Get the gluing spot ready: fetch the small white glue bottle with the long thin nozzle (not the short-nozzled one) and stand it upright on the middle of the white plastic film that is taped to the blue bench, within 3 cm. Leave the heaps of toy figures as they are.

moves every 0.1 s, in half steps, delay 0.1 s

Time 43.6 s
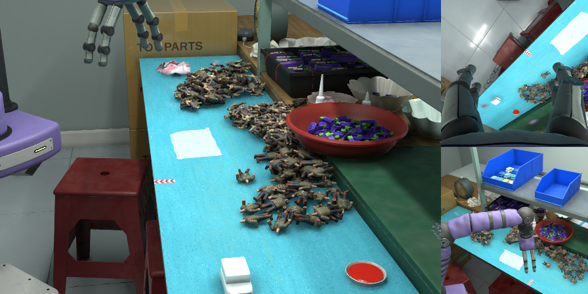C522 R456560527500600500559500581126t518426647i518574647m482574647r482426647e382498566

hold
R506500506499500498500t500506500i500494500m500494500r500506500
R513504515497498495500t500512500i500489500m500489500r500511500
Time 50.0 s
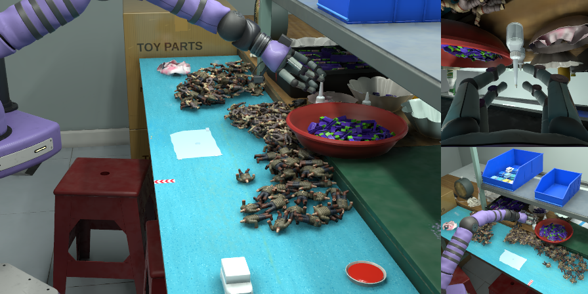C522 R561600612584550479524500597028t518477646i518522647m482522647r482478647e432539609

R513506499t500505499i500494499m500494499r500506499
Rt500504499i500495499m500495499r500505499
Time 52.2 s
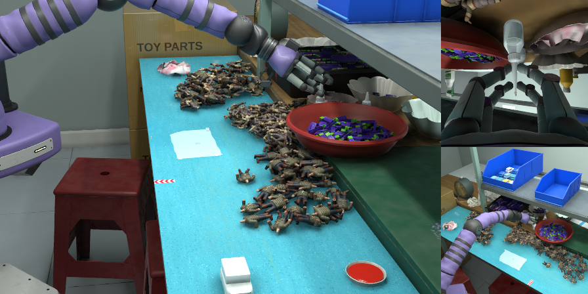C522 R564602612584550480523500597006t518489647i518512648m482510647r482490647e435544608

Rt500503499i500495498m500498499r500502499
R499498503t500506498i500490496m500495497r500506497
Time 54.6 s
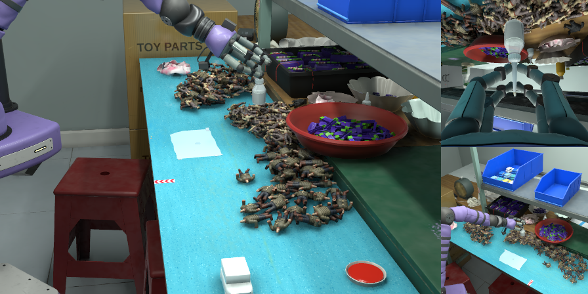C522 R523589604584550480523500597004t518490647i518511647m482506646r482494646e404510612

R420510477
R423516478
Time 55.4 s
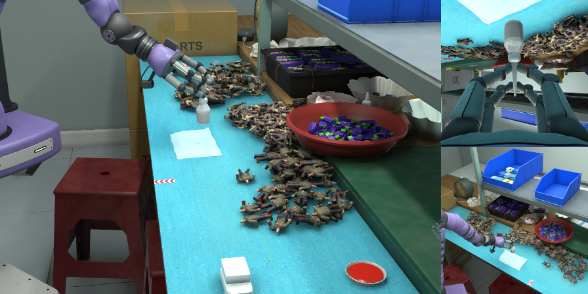C522 R488601594584550480523500597004t518490647i518511647m482506646r482494646e391500600

R478548494
R492538498e530516515
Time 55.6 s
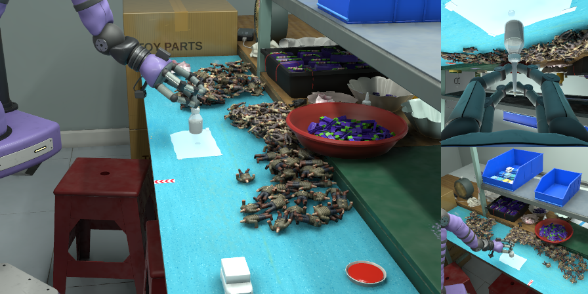C522 R486605594584550480523500597004t518490647i518511647m482506646r482494646e392500600

R496526498
R499514498
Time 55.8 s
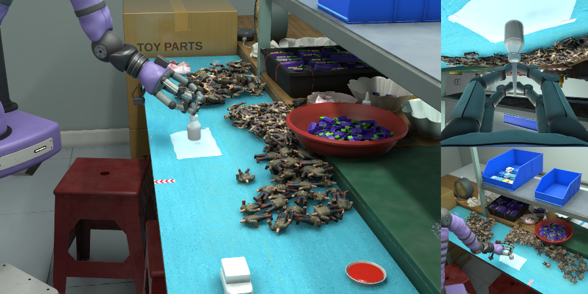C522 R485609593584550480523500597004t518490647i518511647m482506646r482494646e396502601

R500506500
hold
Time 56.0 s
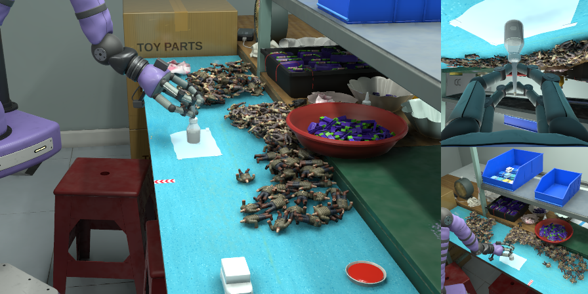C522 R485610593584550480523500597004t518490647i518511647m482506646r482494646e397503602

hold
hold
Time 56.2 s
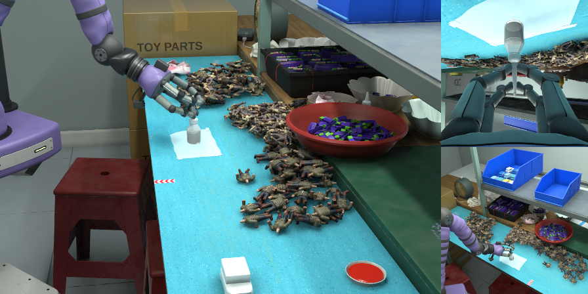C522 R485610593584550480523500597004t518490647i518511647m482506646r482494646e398503602

Rt500503499i500496499m500498499r500502499
Rt499500500i500499500m500499500r500501500
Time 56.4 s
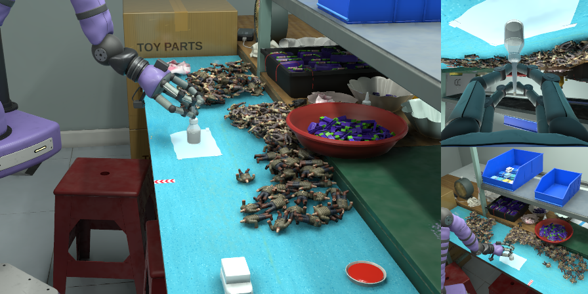C522 R485610593584550480523500597004t518490647i518511647m482506646r482494646e398503602

Rt500499500i500501500m500501500r500499500
Rt500498500i500502500m500502500r500498500
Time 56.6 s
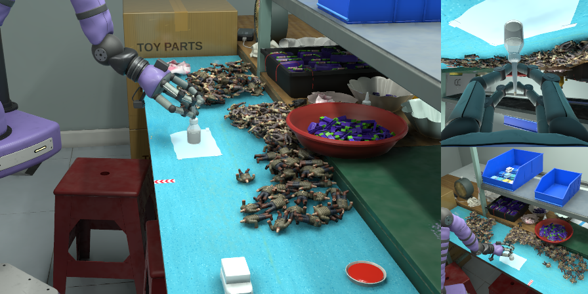C522 R485610593584550480523500597006t518489647i518512647m482507646r482493646e398503602

Rt500498500m500503500r500497500
Rt500497500i500503500m500503500r500497500
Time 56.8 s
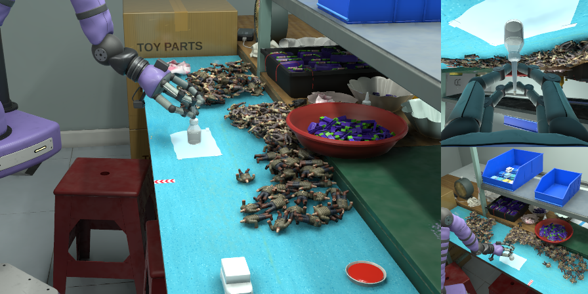C522 R485610593584550480523500597008t518488647i518513647m482508646r482492646e398503602

Rt500495499i500505499m500507500r500493500
Ri500503499m500507500r500493500
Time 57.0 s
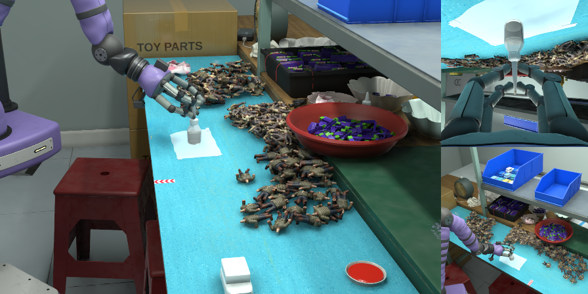C522 R485610593584550480523500597013t518485647i518515647m482511646r482489646e398503602

hold
hold
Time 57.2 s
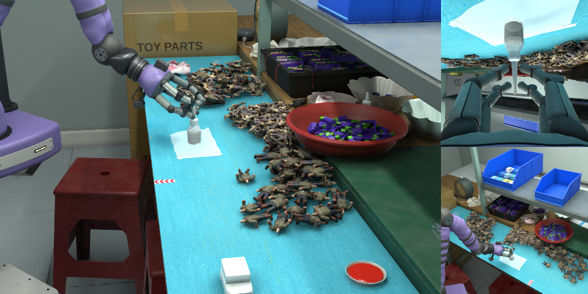C522 R485610593584550480523500597017t518483647i518516647m482515646r482485646e398503602

R498494501t500495500i500505500m500506500r500494500
R494488501t500490500i500511500m500511500r500489500
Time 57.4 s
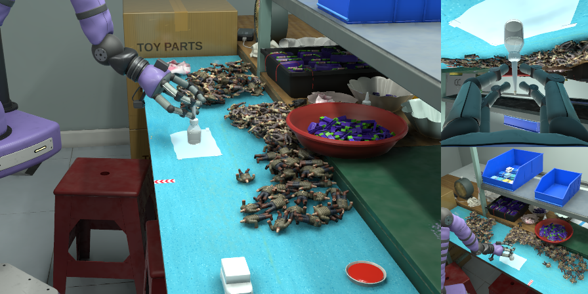C522 R485610593584550480523500597018t518483646i518517646m482516646r482484646e398503602

R486474503t500485500i500515500m500516500r500484500
R478456506t500486500i500515500m500515500r500485500
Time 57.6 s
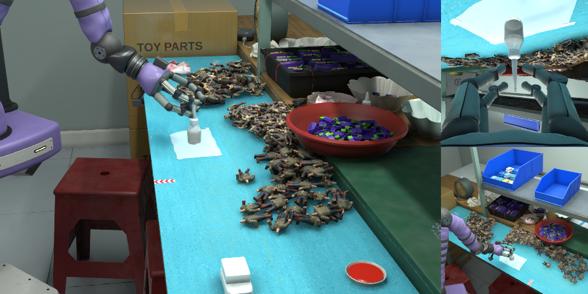C522 R484608594584550480523500597031t518476647i518523647m482523646r482477646e396503602

R467436507
R458420508m500505500r500495500
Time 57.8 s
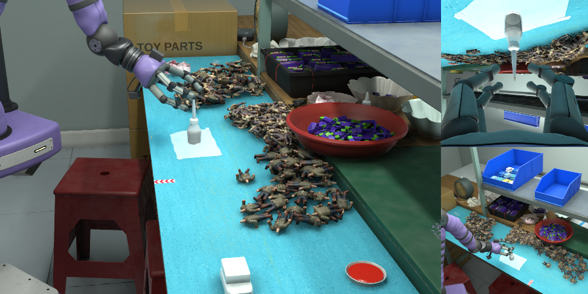C522 R481603594584550480523500597049t518467647i518532647m482532646r482468646e391500600

R457414509
R459422510
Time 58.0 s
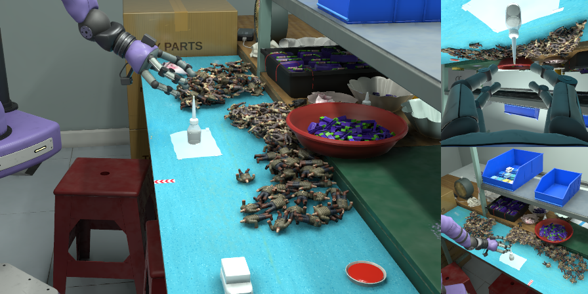C522 R477593595584550480523500597054t518465646i518535646m482535646r482465646e380495597

R470440508
R480460505
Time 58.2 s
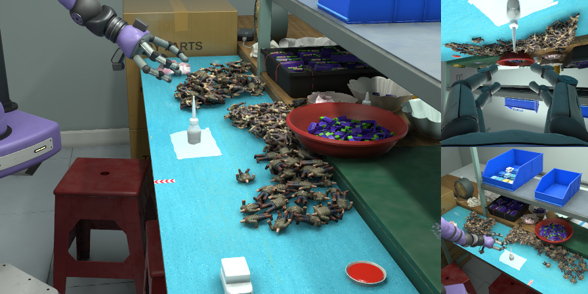C522 R472586596584550480523500597055t518464646i518535646m482535646r482465646e369492593

R490478503
R497492502
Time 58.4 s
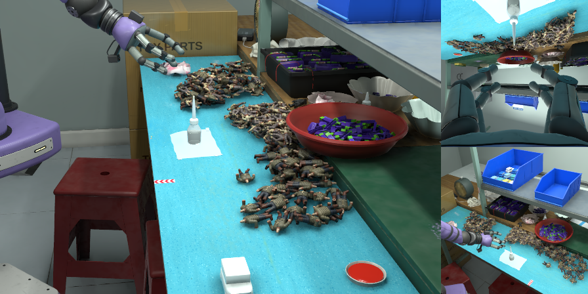C522 R471582597584550480523500597055t518464646i518535646m482535646r482465646e364491590

hold
hold
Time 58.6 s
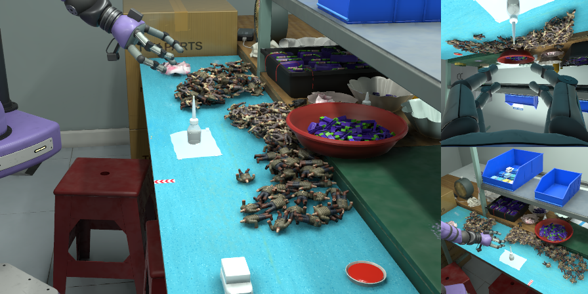C522 R470582597584550480523500597055t518464646i518535646m482535646r482465646e362491589

hold
hold
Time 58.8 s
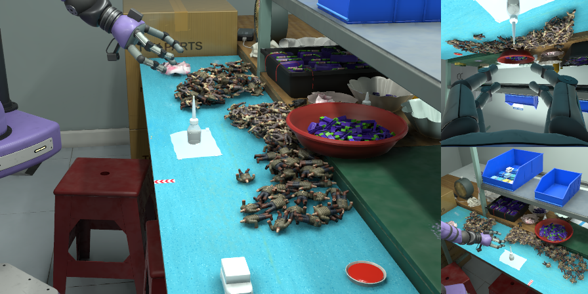C522 R470582597584550480523500597055t518464646i518535646m482535646r482465646e362491590

hold
hold
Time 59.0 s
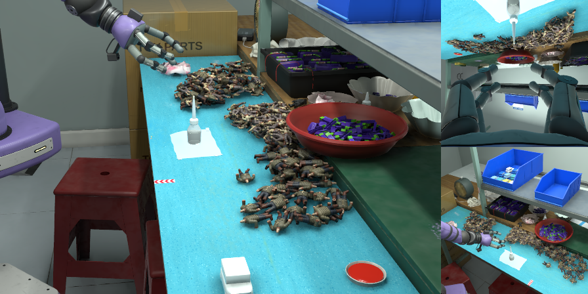C522 R470582597584550480523500597055t518464646i518535646m482535646r482465646e363491590

hold
hold
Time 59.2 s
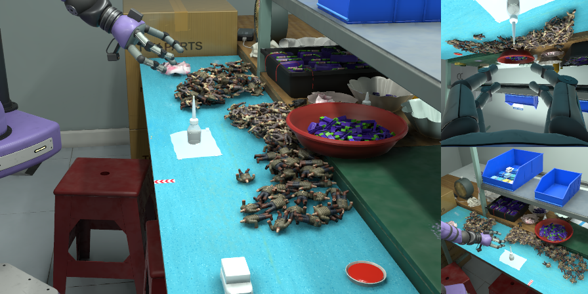C522 R470582597584550480523500597055t518464646i518535646m482535646r482465646e363491590

done
